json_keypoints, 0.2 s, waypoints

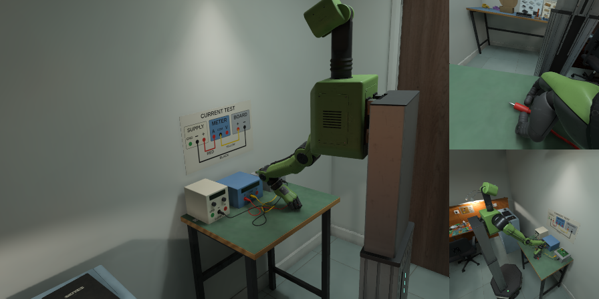R 375 -345 -1, -12 -39 -91, -92 40 -5, 8, tips 17 31 106, 18 63 108, 6 44 74, -10 40 66. Base. Camera -293 1075 801, 58 -76 -29, -81 -58 -8
{"arm": {"points": [390.1, -298.3, 108.2, 388.0, -350.7, -0.6, 362.7, -339.7, -1.9], "thumb": [17.2, 30.8, 106.3], "index": [17.7, 63.3, 107.8], "middle": [6.3, 43.6, 74.1], "ring": [-10.1, 40.4, 66.1]}, "base": [0.0, 0.0, 0.000]}

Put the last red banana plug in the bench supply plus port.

{"arm": {"points": [390.8, -298.4, 108.2, 389.1, -351.0, -0.6, 363.4, -339.7, -2.0], "thumb": [16.6, 30.2, 106.3], "index": [17.3, 63.8, 107.9], "middle": [6.3, 43.9, 74.5], "ring": [-10.1, 40.4, 66.2]}, "base": [0.1, 0.0, 0.000]}
